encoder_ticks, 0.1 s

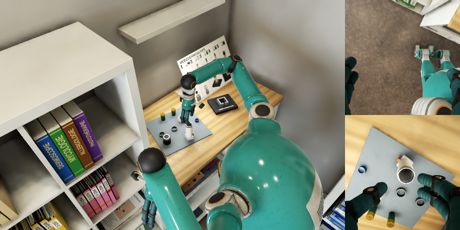R joints 115 77 -65 120 108 -96 -19, 427 -192 164, 0 0 -100, 0 100 0, 43, tips 0 -31 146, 12 30 147, -12 30 147. L joints 73 137 -8 118 -34 106 -55, 265 339 345, 1 -1 -100, 0 -100 1, 126, tips 0 75 145, 12 -74 147, -12 -74 147. Torso joints 381. Base. Camera 11 621 1120, 38 -59 -71, -88 -48 -6
3357,2927,1304,3416,3274,954,1835,43,0,-31,146,12,30,147,-12,30,147,2873,3610,1961,3385,1656,3252,1418,126,0,75,145,12,-74,147,-12,-74,147,381,0,0,2048

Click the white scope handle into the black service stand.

3354,2925,1302,3420,3270,958,1838,44,0,-31,146,12,30,147,-12,30,147,2873,3610,1962,3385,1656,3251,1418,126,0,75,145,12,-74,147,-12,-74,147,381,0,0,2048
